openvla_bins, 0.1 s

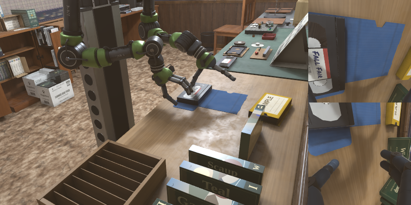R 114 -25 1030, 69 73 1, 52 -48 -71, 80, tips 0 -49 146, 12 48 147, -12 48 147. L 269 -82 1142, 33 90 30, 79 -9 -60, 126, tips 0 103 127, 12 -102 129, -12 -102 129. Base. Camera 541, -8 -88 -47

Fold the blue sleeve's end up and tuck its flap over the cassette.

129 130 131 125 128 130 162 128 128 128 128 128 128 128 128 128 128 130 129 128 128 128 255 128 128 128 128 128 128 128 128 128 128 128 128
